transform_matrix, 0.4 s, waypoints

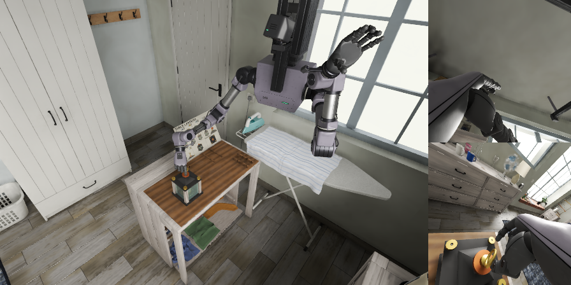R 495 -386 254, 0 0 -100, 77 64 0, 23, tips 12 22 124, 23 75 126, 5 44 74, -11 40 66, -27 37 60. L 512 331 1127, 86 44 25, 36 -18 -92, 96, tips 15 12 123, 26 -105 124, 5 -106 125, -16 -106 122, -40 -102 103. Base. Camera 1307 370 1322, -67 -43 -61, -55 84 0
right matrix: -0.635 0.772 0.000 0.495 0.772 0.635 -0.002 -0.386 -0.002 -0.001 -1.000 0.254; gripper: 0.023; thumb: 0.012 0.022 0.124; index: 0.023 0.075 0.126; middle: 0.005 0.044 0.074; ring: -0.011 0.040 0.066; little: -0.027 0.037 0.060
left matrix: 0.359 0.361 0.861 0.512 -0.879 -0.181 0.442 0.331 0.315 -0.915 0.252 1.127; gripper: 0.096; thumb: 0.015 0.012 0.123; index: 0.026 -0.105 0.124; middle: 0.005 -0.106 0.125; ring: -0.016 -0.106 0.122; little: -0.040 -0.102 0.103
base: 0.000 0.000 0.000

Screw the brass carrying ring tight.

right matrix: -0.635 0.772 -0.002 0.486 0.772 0.635 -0.001 -0.380 0.000 -0.002 -1.000 0.253; gripper: 0.031; thumb: 0.016 0.013 0.125; ring: -0.012 0.040 0.065
left matrix: 0.359 0.361 0.861 0.512 -0.878 -0.180 0.443 0.331 0.315 -0.915 0.252 1.127
